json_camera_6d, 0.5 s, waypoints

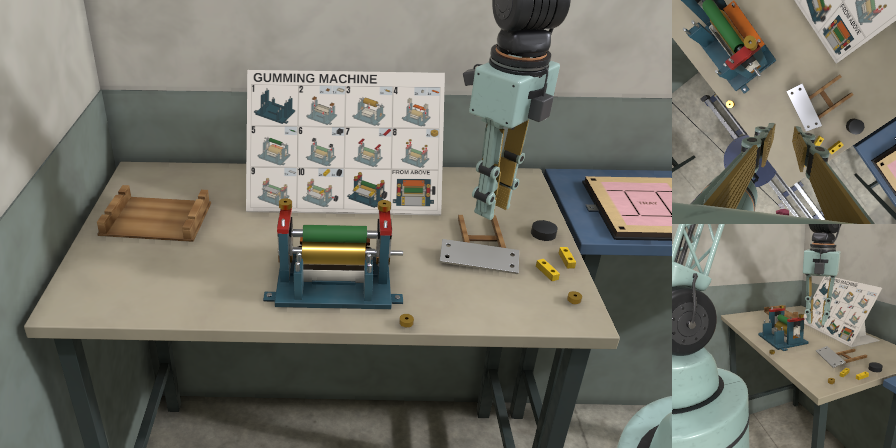R 271 -43 1200, -3 83 55, 71 -37 60, 36. Base. Camera 1627, 1 -84 -55
{"arm": {"position": [0.271, -0.043, 1.200], "rotation": [-0.705, -0.410, 0.578, 0.708, -0.371, 0.601], "gripper": 0.036}, "base": [0.000, 0.000, 0.000]}

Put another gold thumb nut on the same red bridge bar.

{"arm": {"position": [0.383, 0.004, 1.192], "rotation": [-0.981, -0.116, 0.154, 0.192, -0.535, 0.823], "gripper": 0.037}, "base": [0.000, 0.000, 0.000]}
